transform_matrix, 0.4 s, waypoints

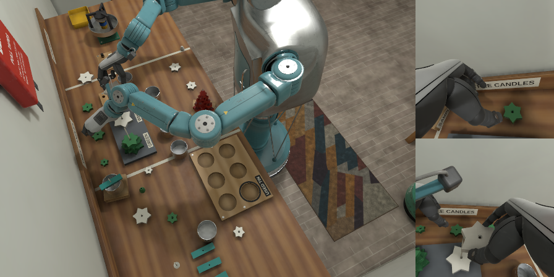R 650 34 182, 14 43 -89, 95 -31 -1, 34, tips 15 12 124, 15 78 125, 7 45 63. L 737 150 124, 27 -36 -89, -80 -60 0, 38, tips 15 -10 124, 15 -83 125, 6 -44 74. Base. Camera 471 776 1017, -11 -48 -87, -97 23 0
right matrix: 0.282 0.950 0.138 0.650 0.846 -0.314 0.432 0.034 0.453 -0.005 -0.891 0.182; gripper: 0.034; thumb: 0.015 0.012 0.124; index: 0.015 0.078 0.125; middle: 0.007 0.045 0.063
left matrix: 0.532 -0.802 0.271 0.737 -0.718 -0.597 -0.359 0.150 0.449 -0.004 -0.893 0.124; gripper: 0.038; thumb: 0.015 -0.010 0.124; index: 0.015 -0.083 0.125; middle: 0.006 -0.044 0.074
base: 0.000 0.000 0.000

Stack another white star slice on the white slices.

right matrix: 0.281 0.949 0.139 0.659 0.846 -0.314 0.431 0.066 0.453 -0.004 -0.891 0.173; gripper: 0.019; thumb: 0.016 0.024 0.123; index: 0.016 0.066 0.123
left matrix: 0.531 -0.803 0.271 0.737 -0.718 -0.596 -0.359 0.150 0.450 -0.004 -0.893 0.124; thumb: 0.015 -0.009 0.124; index: 0.016 -0.083 0.125; middle: 0.006 -0.043 0.073
